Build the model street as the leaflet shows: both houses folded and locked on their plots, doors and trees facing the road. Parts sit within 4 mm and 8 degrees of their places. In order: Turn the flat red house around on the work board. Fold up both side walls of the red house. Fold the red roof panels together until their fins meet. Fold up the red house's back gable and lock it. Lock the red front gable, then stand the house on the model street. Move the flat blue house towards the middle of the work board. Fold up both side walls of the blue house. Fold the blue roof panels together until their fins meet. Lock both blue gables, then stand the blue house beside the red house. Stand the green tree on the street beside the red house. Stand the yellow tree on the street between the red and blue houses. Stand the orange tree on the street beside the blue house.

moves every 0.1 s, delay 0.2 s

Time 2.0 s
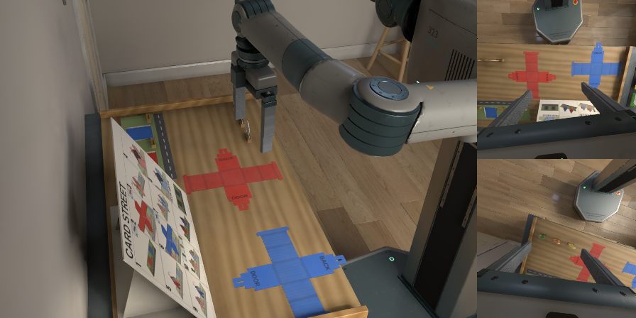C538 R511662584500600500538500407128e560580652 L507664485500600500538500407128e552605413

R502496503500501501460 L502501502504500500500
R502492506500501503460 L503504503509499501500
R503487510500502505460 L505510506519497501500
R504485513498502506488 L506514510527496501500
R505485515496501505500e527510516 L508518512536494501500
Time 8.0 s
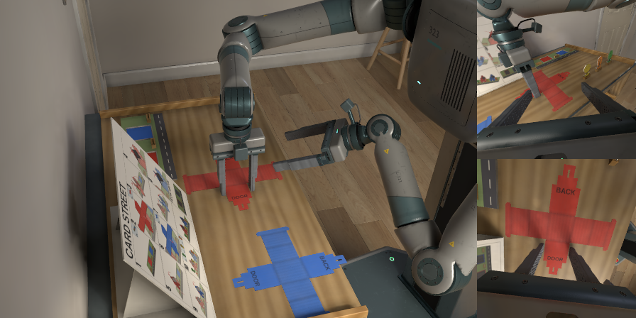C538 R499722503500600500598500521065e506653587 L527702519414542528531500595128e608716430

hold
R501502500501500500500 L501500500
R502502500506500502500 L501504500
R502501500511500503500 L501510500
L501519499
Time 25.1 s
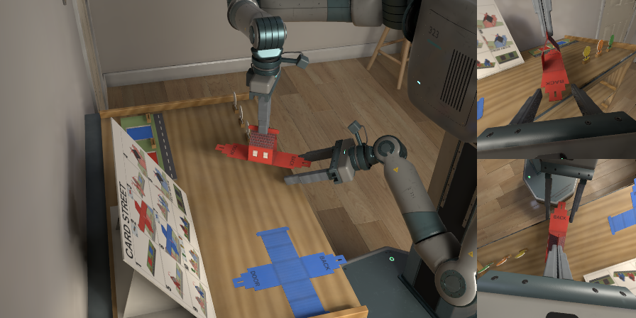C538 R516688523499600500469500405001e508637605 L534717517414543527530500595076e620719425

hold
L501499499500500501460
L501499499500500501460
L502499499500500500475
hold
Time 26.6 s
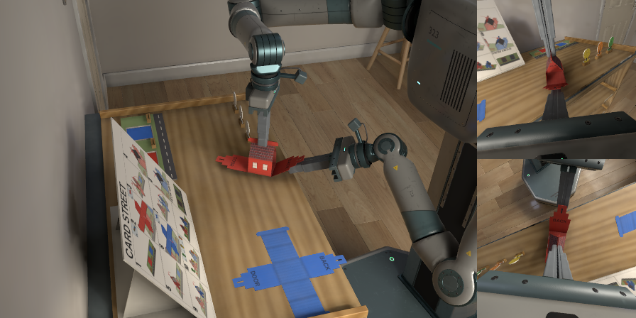C538 R516700523500600500469500405001e509643606 L533714517414542527530500595000e618719426

L489487503
L489491503
L490495503
L490497502
L491498502
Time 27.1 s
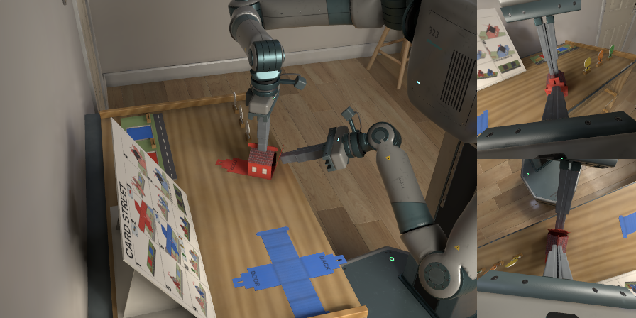C538 R516703523500600500469500405001e510644606 L528708519414542527530500595000e611717429

L493498501
R502499499 L497499501
hold
L501500500
L510503497e511503496
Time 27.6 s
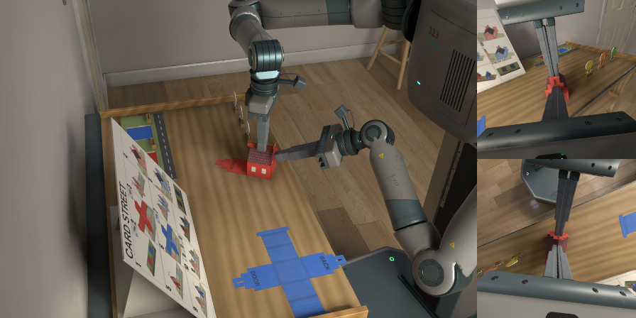C538 R516703523499600500469500405001e510644606 L525707520414542527530500595000e608716430

L520508494e521506492
L526519492e530508487
L525525493e532508486
L517522495e523505489
Le512503493
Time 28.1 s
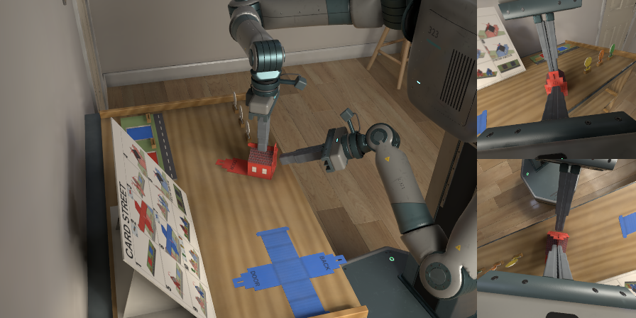C538 R516703523499600500469500405001e510644606 L529710518414542527530500595000e614718428

L503503499
hold
hold
hold
R501488500500494500500 L502502499
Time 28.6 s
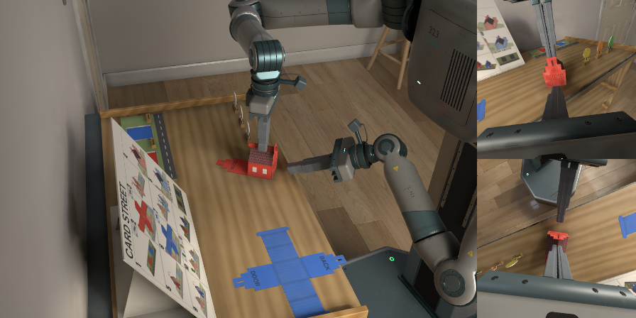C538 R516703522500600500469500405001e510644606 L533716517414542527530500595000e620719425

R501475500500486500500 L502504499
R501461499500469500500 L502505499500501500500
R501455499500454500500
R501459499500441500500
R501469499501435500500
R502483500501432500500
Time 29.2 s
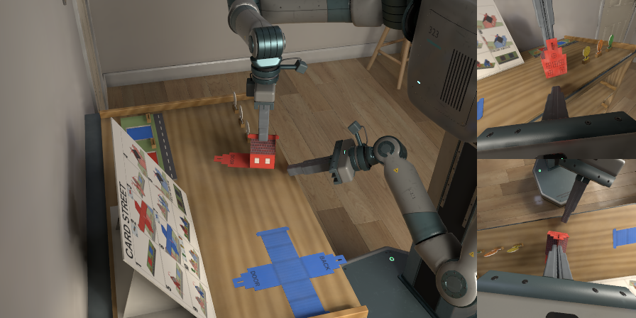C538 R516690522500600500507500400001e508636605 L534717517414542528531500595000e620719424

R502492499501431500500
R502498500500430500500
R501499499500430500500
R501499500500430500500e500497501
R501499499500431500500
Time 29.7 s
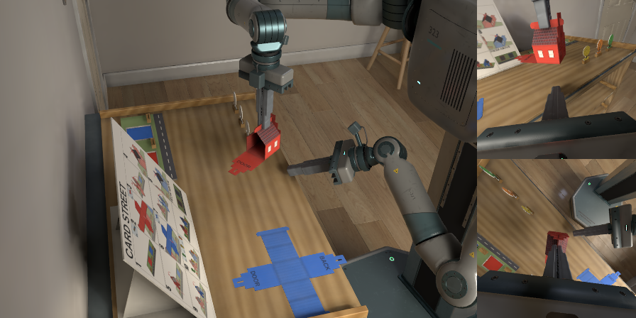C538 R516685522500600500583500444001e507634604 L533717517414542528531500595000e620719424

R502499500500431500500
R502499499500431500500
R502502500500430501500
R501506499500432501500
R501513500500441500500
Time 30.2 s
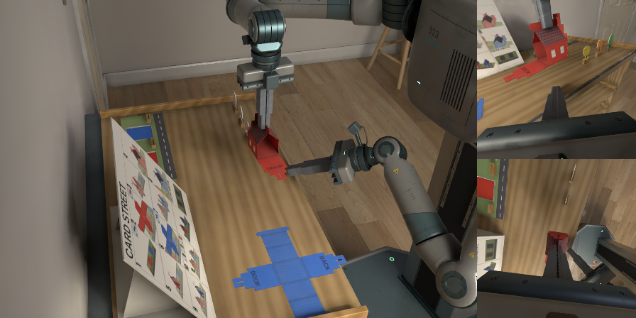C538 R516685522500600500591500541001e507633605 L534717517414542528531500595000e620719424

R501520500500454500500
R502528500500472500500 L501497500
R501533499 L501494500
R502533500 L499487500
R501528499500499500500 L497482501
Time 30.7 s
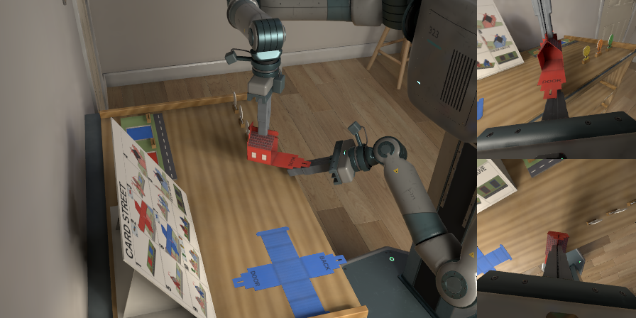C538 R516691522500600500534500594001e508637605 L534717517414542528531500595000e620719424

R501519500 L493479502
R501511500 L490480503
L489483503
L489486503
R502499499 L489491503
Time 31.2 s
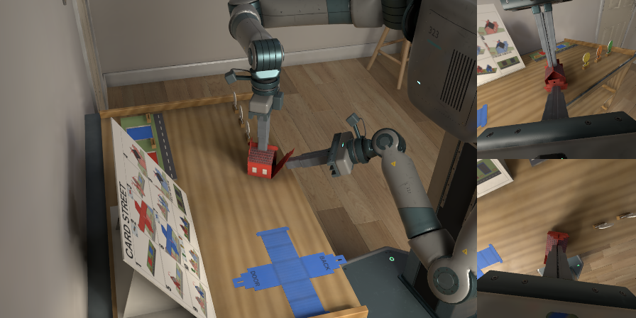C538 R516702522500600500530500595001e510643606 L531711518414542528531500595000e615718427

L490495503
L490498502
L491498502
L494498502
L497499501
